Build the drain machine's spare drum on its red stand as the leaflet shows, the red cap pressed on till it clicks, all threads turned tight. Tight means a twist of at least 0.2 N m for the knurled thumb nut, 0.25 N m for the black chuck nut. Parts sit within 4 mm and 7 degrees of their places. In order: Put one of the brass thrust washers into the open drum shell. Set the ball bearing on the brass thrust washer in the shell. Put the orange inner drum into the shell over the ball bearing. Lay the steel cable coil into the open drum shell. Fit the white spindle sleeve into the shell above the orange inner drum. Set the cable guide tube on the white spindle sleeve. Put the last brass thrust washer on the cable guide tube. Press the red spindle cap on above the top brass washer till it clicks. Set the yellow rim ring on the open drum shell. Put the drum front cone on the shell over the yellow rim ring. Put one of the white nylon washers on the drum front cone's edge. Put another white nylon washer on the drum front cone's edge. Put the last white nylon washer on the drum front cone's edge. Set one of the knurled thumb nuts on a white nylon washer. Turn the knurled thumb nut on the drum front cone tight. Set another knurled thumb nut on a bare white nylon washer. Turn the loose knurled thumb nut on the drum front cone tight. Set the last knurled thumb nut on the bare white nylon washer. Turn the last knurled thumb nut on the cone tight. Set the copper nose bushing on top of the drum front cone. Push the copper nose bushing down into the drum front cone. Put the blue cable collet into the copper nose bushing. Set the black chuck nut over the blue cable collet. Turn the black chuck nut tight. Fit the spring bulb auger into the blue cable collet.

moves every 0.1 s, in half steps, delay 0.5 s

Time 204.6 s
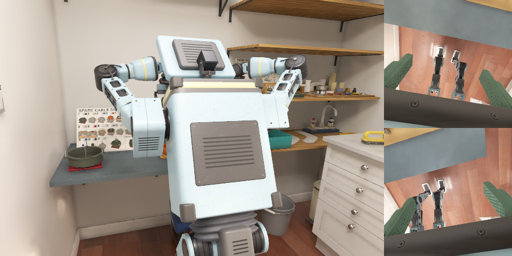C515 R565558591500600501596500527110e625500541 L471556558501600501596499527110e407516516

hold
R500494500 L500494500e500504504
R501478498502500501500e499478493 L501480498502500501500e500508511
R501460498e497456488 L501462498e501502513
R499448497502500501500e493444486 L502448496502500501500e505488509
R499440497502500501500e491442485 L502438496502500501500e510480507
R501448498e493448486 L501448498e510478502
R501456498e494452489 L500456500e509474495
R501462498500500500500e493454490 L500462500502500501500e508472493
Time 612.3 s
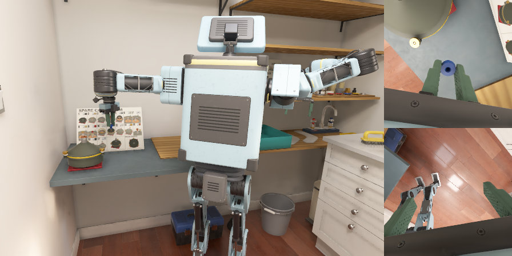C515 R650563578500600501595500468110e679492508 L383585579500600501543499590023e409520507

L462536482
L485530494
L498516498
L500506500
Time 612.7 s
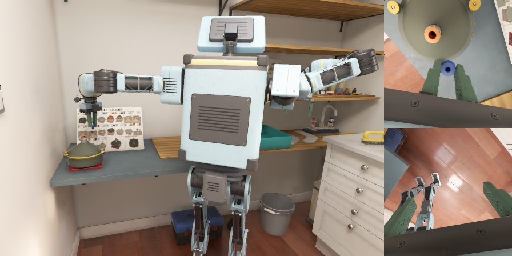C515 R650563578500600501595500468110e679492508 L362584569500600501543499590023e409520508

hold
hold
hold
hold
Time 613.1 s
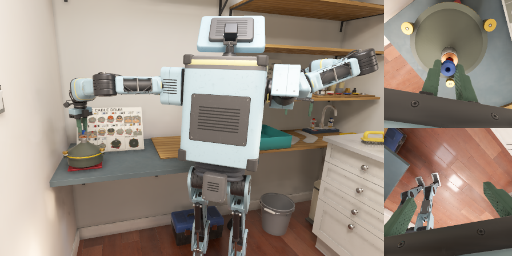C515 R650563578500600501595500468110e679492508 L353591564500600501543499590023e407523511

L502498500
L502496502
hold
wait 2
L500502500
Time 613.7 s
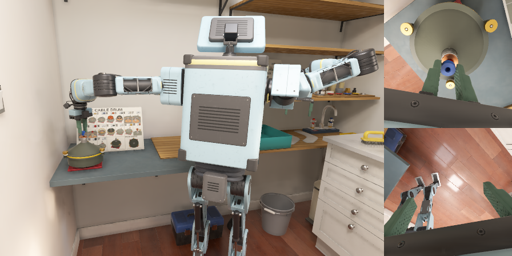C515 R650563578500600501595500468110e679492508 L353592564500600501543500590023e407524511

L500508502
L502510502
L502510502
L500510500
L500512500
L500512500
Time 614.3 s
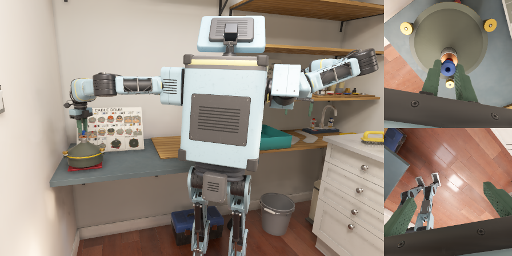C515 R650563578500600501595500468110e679492508 L353591564500600501543500590023e407524511

L500512500
L498510500
L500510500
L500508498
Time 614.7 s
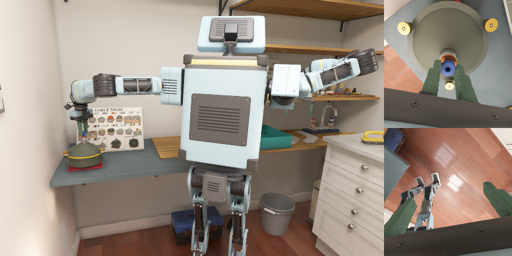C515 R650563578500600501595500468110e679492508 L353594565500600501543499590023e407524511

hold
hold
L500502500500500500511
hold
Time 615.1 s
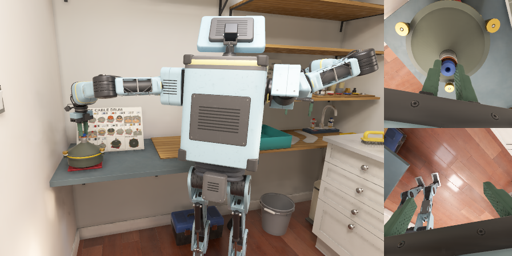C515 R650563578500600501595500468110e679492508 L353596565500600501543499590023e407526511

hold
hold
L500490500
L502474502
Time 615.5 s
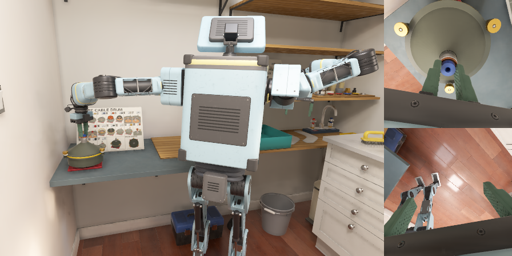C515 R650563578500600501595500468110e679492508 L353597565500600501543499590023e407526511

L517460507500500500521e504488489
L540454518
L566460527
L586474538500502498500
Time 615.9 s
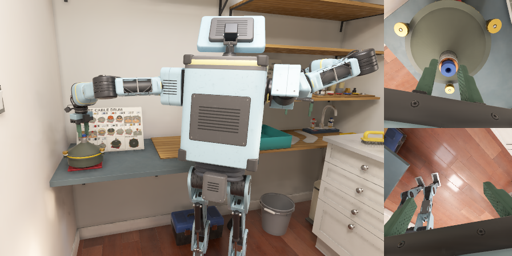C515 R650563578500600501595500468110e679492508 L353597565500600501543499590034e407526511

L596490542
L599502544
L600510542e502502500
L598514542e497506507
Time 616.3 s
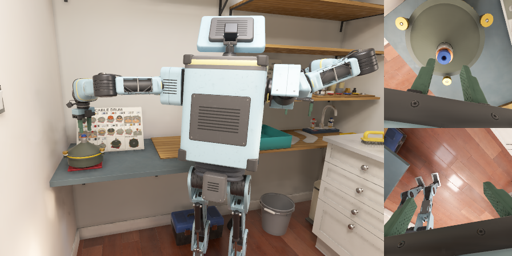C515 R650563578500600501595500468110e679492508 L357590567500600501543499590049e408523509

L599516544500502500500e491506516
L599516544e486504523
L599516544e483506531
L598516542500502498500e481508542
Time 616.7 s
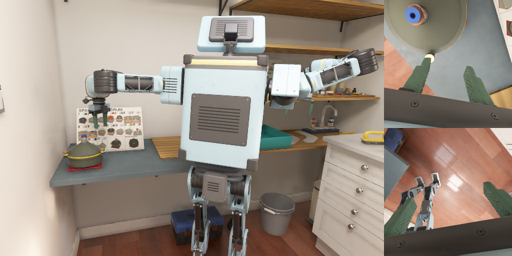C515 R650563578500600501595500468110e679492508 L377586575500600501544500590055e410519506

L598516542e478508550
L598516542e476510561
L598518542e474510571
L598518540500502500500e476512583
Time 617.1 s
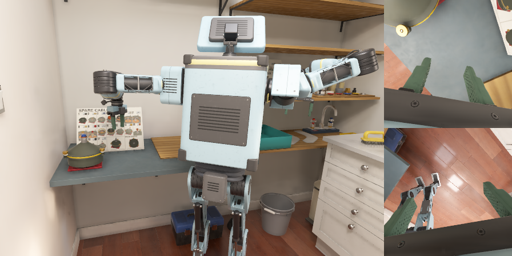C515 R650563578500600501595500468110e679492508 L398590584499600501545500589055e408521509

L600516540e477512591
L598516538e485512602
L600516538500502498500e491512613
L600516538
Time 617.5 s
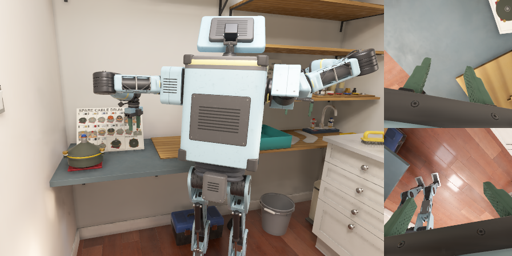C515 R650563578500600501595500468110e679492508 L420593594500600500545500589055e403522520

L600516538
L599518534500502500500
L599516534
L601516534
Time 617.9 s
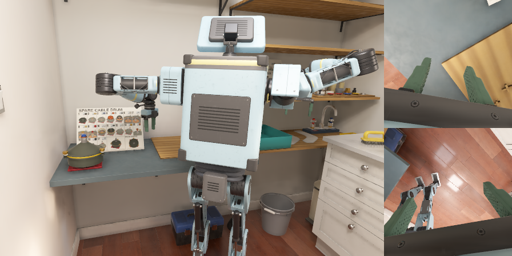C515 R650563578500600501595500468110e679492508 L441597602499600500546500589055e399525540

L601518532
L602516529500502500500
L602516529e580508612
L602518529e588508601
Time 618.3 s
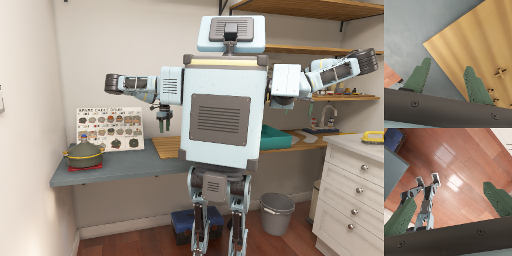C515 R650563578500600500595500468110e679492508 L463601610500600500548500588055e401527568

L602520527e592512588
L602522525502502500500
L599530524
L598534526
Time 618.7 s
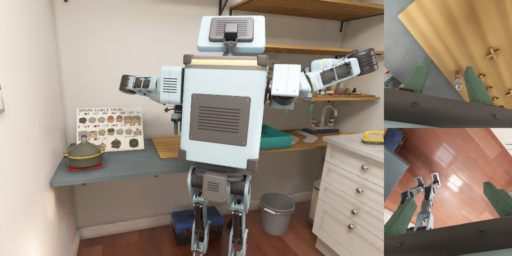C515 R650563578500600501595500468110e679492508 L485605617500600500548500588055e414529596

L585540522
L566548517e571526526
L543548513e551522516
L519538507
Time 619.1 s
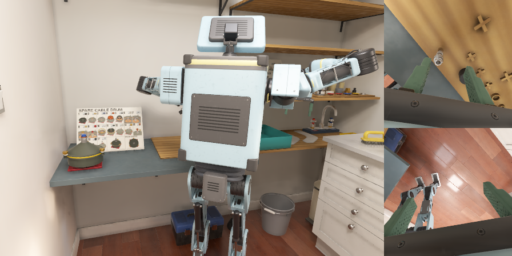C515 R650563578500600501595500468110e679492508 L507609623500600500549500587055e434532616

L506524501
L500510500
hold
hold
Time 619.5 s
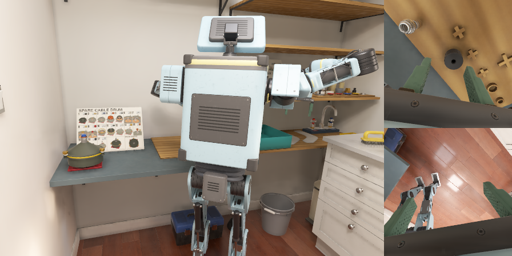C515 R650563578500600501595500468110e679492508 L526618628500600500549500587055e453538625

hold
hold
hold
L500502500
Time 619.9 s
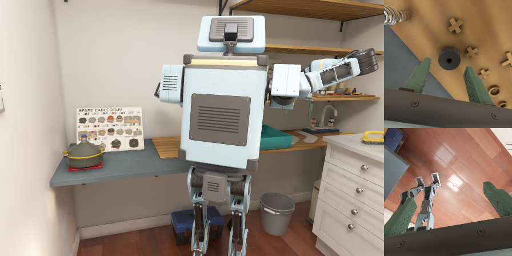C515 R650563578500600501595500468110e679492508 L528623628500600501549500587055e457541625

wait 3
L500512502
L501526504
L500536502
L500538502500502500500
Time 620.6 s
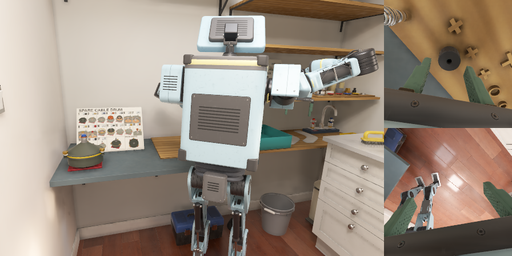C515 R650563578500600501595500468110e679492508 L528624629500600501549500587055e457541625

L500530500
L500520500
L500510500
hold
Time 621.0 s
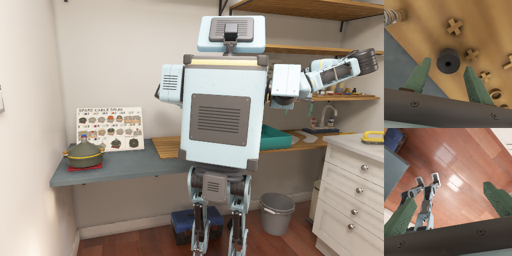C515 R650563578500600501595500468110e679492508 L529627629500600501549499587055e457542625

hold
L500500500500500500472
hold
hold
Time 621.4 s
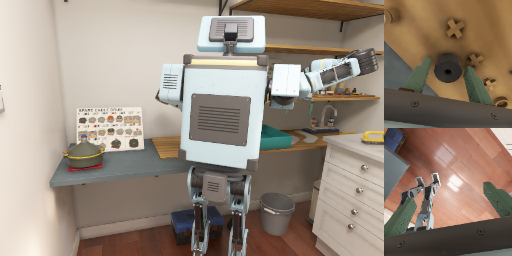C515 R650563578500600501595500468110e679492508 L528633629500600501550500587055e459546625

hold
hold
hold
L500482500
L498462498500498500500
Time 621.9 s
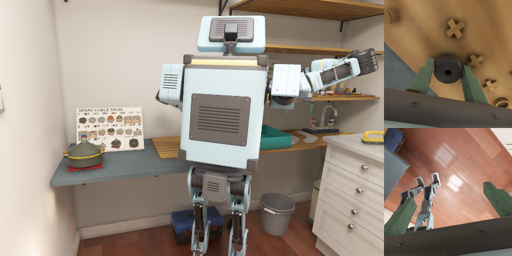C515 R650563578500600501595500468110e679492508 L529633629500600501550500587040e459546625

L487438496500492500500e476462502
L472426493500486500500e461454497
L451420488500480500500
L432426481498476500500
L415438476498478500500
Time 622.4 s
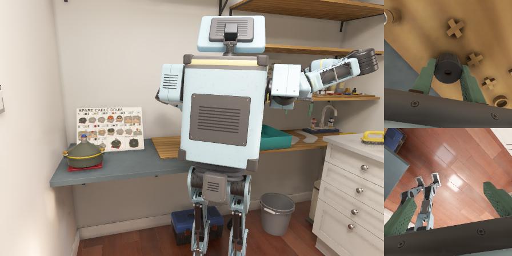C515 R650563578500600501595500468110e679492508 L529631629500600501550499587040e458546625

L407452475500482500500
L402462474500480500500
L400470472498478500500
L398478471498476500500
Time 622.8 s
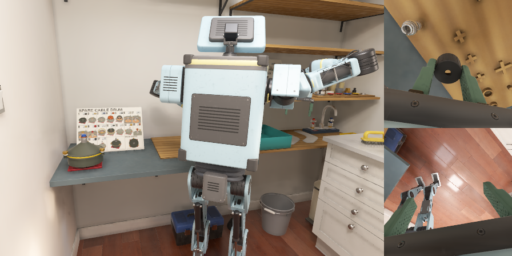C515 R650563578500600501595500468110e679492508 L521615627500600501539499592040e450537623

L396482471500472502500
L398484473500468502500
L402484472498464500500
L410484471498464500500
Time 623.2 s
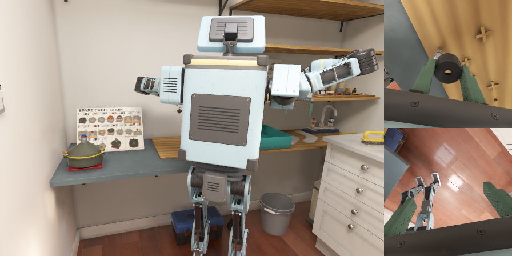C515 R650563578500600501595500468110e679492508 L500605622501600501524499597040e429531612

L414486472500464500500
L420488473500464500500e467496390
L422488473500464500500
L427486474500464500500
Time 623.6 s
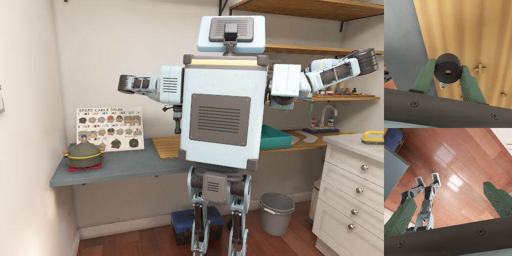C515 R650563578500600501595500468110e679492508 L478601616500600501503499600040e410528590

L427486474500464502500
L429488474500464502500
L429488474500464500500e506500416
L429488474500464500500e508504417
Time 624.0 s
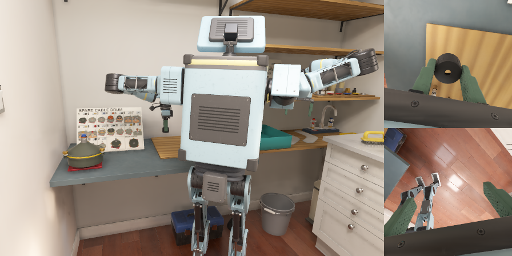C515 R650563578500600501595500468110e679492508 L459598609501600501475499597040e400526566

L428490472500464500500e511500423
L426488470500464500500e516496428
L422486469498464500500e518496430
L415486466498464500500e521496434
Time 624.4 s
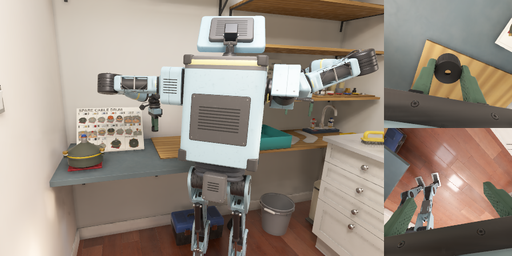C515 R650563578500600501595500468110e679492508 L444595604500600501451499587040e399525545

L411486464500464500500e524496437
L408484461500464502500e523494443
L406484459500464502500e522494452
L404484460500466500500e520496460
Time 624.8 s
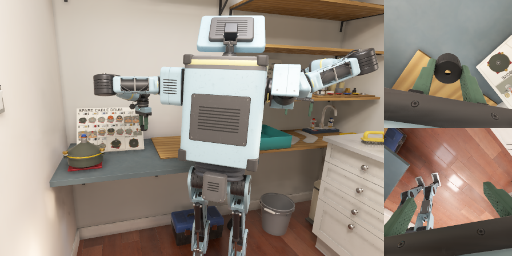C515 R650563578500600501595500468110e679492508 L427592597500600501429500570040e401525527

L402484458498466500500e515496469
L401484456500464500500e512496478
L401484456500466500500e509496484
L399486456498468502500e505496493
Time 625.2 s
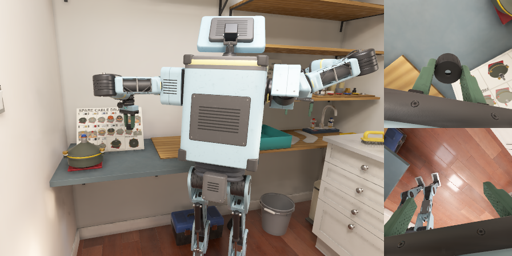C515 R650563578500600501595500468110e679492508 L408589589500600501413500548040e406524513

L399490456498470502500e500498500
L401498456500470502500
L404504458500472502500
L415518464498478502500
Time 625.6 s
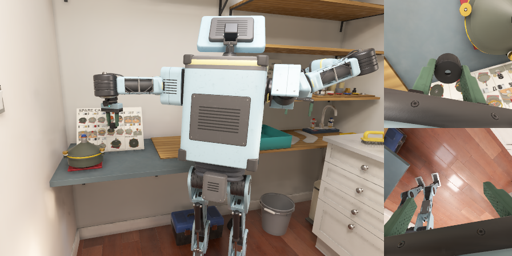C515 R650563578500600501595500468110e679492508 L387585579501600501403501524040e409523506

L435532475498486500500
L463534486
L487530494
L498518498500500502500
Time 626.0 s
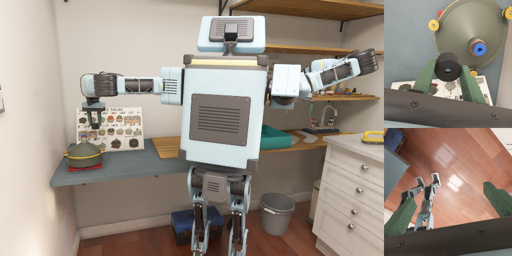C515 R650563578500600501595500468110e679492508 L365584570500600501400500501040e410523506

hold
hold
hold
hold
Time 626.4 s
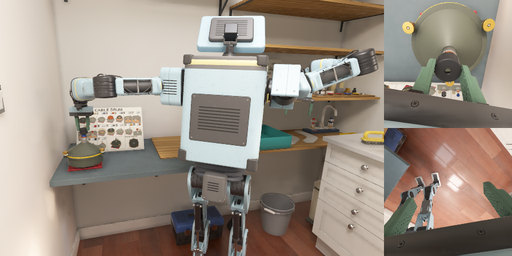C515 R650563578500600501595500468110e679492508 L354590565501600500400501492040e407525510

hold
L500498502
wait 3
L500502500
L500506500
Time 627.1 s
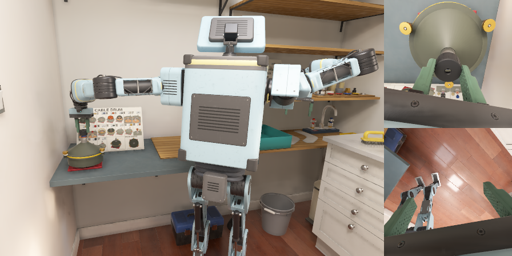C515 R650563578500600501595500468110e679492508 L353591564500600501400500492040e407526510

L500510498
L500512498
L500512500
L500510500
L500510500
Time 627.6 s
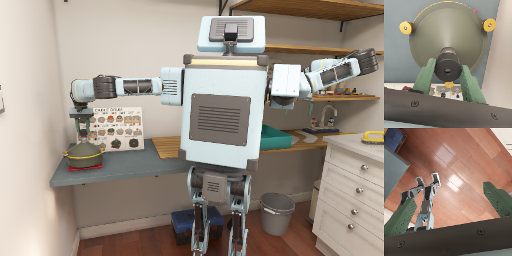C515 R650563578500600501595500468110e679492508 L353591565500600501400500492040e407526510

L500512500
L500510500
L502506500
hold
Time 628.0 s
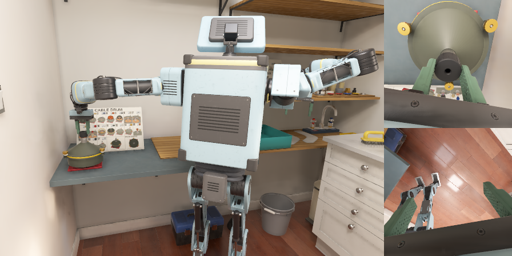C515 R650563578500600501595500468110e679492508 L353594565500600501400500492040e407527510

L500500500
hold
hold
hold
